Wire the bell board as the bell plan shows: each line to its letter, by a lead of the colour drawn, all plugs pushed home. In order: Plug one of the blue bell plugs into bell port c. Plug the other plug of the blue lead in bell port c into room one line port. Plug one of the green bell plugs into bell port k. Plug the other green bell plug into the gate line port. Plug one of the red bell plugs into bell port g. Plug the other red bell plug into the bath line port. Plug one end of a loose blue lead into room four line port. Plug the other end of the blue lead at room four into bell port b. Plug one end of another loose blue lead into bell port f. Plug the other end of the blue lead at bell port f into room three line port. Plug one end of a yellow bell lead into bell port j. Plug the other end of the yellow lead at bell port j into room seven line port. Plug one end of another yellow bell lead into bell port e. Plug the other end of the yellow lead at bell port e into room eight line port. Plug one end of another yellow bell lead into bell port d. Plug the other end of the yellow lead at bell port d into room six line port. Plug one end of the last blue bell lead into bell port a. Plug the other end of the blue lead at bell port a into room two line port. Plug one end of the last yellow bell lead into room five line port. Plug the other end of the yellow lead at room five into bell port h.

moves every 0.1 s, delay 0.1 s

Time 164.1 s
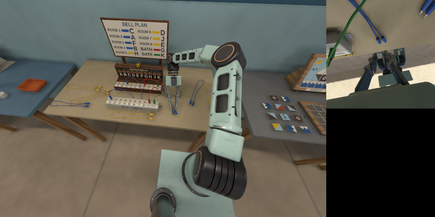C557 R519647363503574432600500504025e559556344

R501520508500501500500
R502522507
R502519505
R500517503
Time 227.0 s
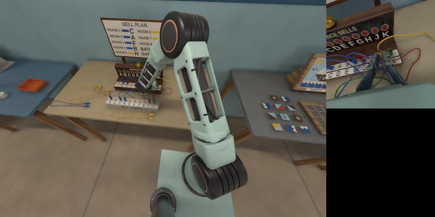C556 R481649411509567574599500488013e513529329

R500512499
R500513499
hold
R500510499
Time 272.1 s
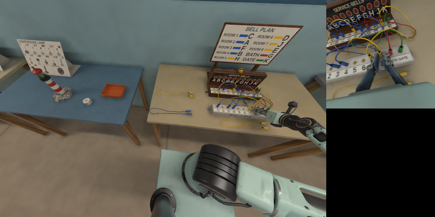C556 R661651352510567574599500487013e621567228

hold
hold
R500506499
R500504499
R500503500
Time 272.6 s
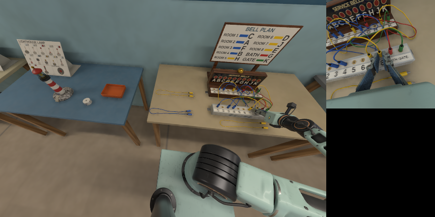C556 R661652352510567574599500487013e621569228

hold
hold
R500503499499500500510
R500503499499500500509
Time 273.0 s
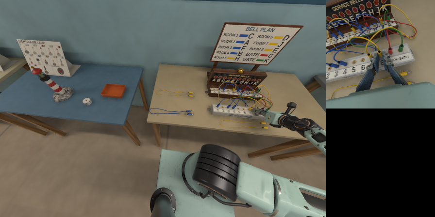C556 R660652352510567573599500487013e621568228

hold
R500501501
R499497497
R498491489
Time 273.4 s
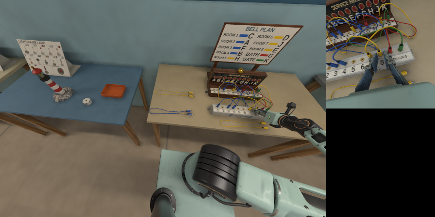C557 R660653351510568573599500487022e621568228

R498480481500499500500
R497472474499498500500e485488475
R495464476495495500500
R491454484490490501500
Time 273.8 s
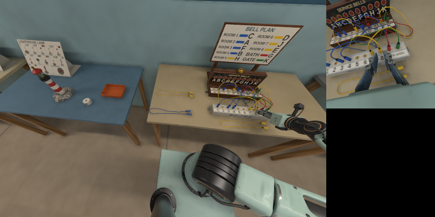C557 R659645344509568573599500488022e616564220

R482458502486485501500
R468473525482481500500
R458486542480479498500
R456493547481480497500
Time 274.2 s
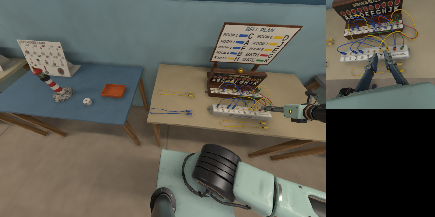C556 R651629344495581558600500508022e616552228

R455495546481480495500
R454497545482480494500
R452498545482480492500
R452499543483480490500
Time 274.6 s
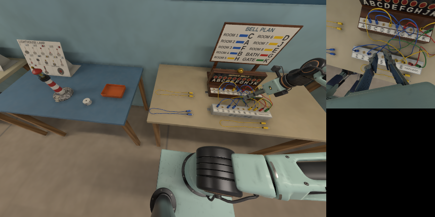C557 R631627364488595529592500539022e618542261

R449500541483479489500
R446502539484478487500
R444505537485478485500
R443507533485477483500
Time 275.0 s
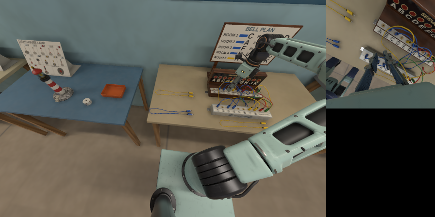C557 R609627382499600501575500566022e609540296

R440509530486476482500
R439511526489477481500
R438513523491476480500
R439514522492476479500e439517546
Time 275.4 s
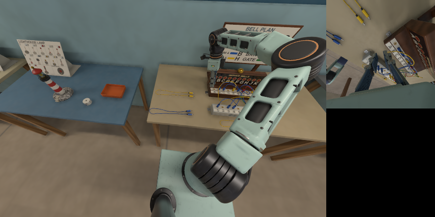C557 R583630396528595484548500588022e587543325

R445519518494478479500e442521538
R455527514496480481500
R471530509498484485500
R485528504499489490500
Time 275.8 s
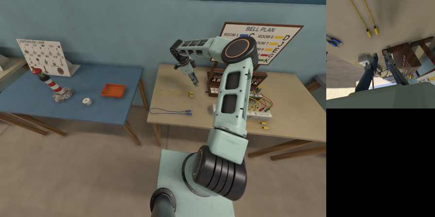C557 R560638404560579490516500599022e562551342

R495520501500494495500
R499509500
hold
hold
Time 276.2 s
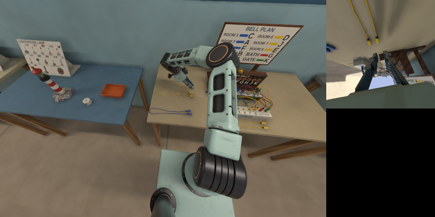C557 R556647405569572496506500600022e555557345

hold
hold
hold
R501512500500502500500
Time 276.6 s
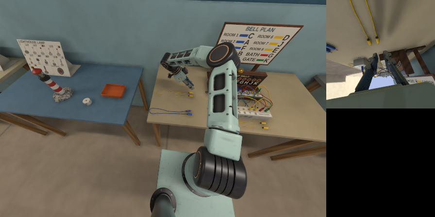C557 R556647405568573496506500600022e555556345

R501524501500505500500
R500528501500505500500
R500525500500503500500
R500521500
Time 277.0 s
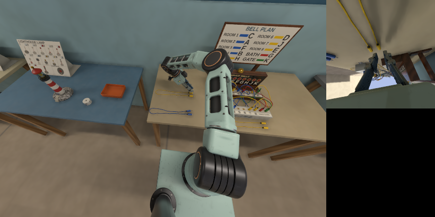C557 R556657405568573492512500599022e553563347

R500517500
R500510500
R500503500
hold
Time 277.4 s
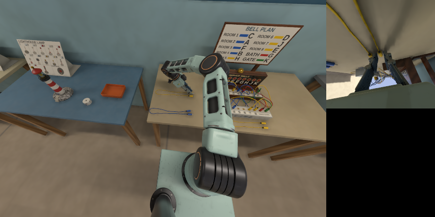C557 R556663405568573492512500599022e552568349

R500500500500501500478
hold
R500500500500500500500
hold
hold
